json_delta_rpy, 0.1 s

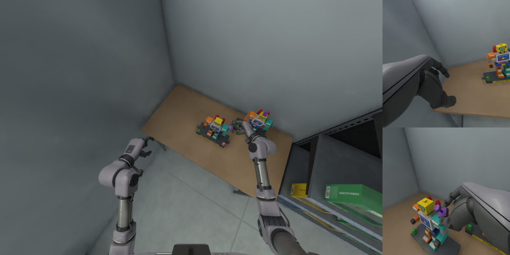R 538 -252 259, 28 61 -74, 96 -21 19, 8, tips 14 31 124, 22 64 125, 5 45 63, -12 43 55, -28 40 51. L 404 214 331, 31 -29 -91, -94 7 -34, 32, tips 15 -14 124, 23 -78 126, 5 -43 74, -11 -40 66, -27 -38 59. Base. Head 0 66. Camera 219 0 980, 41 0 -91, 0 -100 0

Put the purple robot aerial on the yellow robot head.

{"right": {"position": {"x": 9.3, "y": 12.0, "z": 8.2}, "rotation": {"roll": 4.4, "pitch": 2.3, "yaw": -4.2}, "grip": 0.00, "little": {"little_x": -0.2, "little_y": 0.9, "little_z": 0.1}}}
